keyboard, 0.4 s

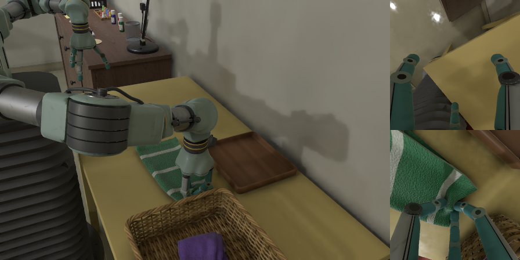R 16 617 665, 0 100 1, 49 1 -87, 13, tips 0 -27 145, 6 2 148, -10 5 147. L -410 520 1251, 0 100 0, 88 0 48, 142, tips 0 83 146, 71 -41 147, -71 -41 147. Base. Camera 634, 2 53 85, 100 -3 0

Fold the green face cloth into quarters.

R> a4 r10 w8 z6 thumb 0 18 -8 index -21 -12 -19 middle 21 -12 -18
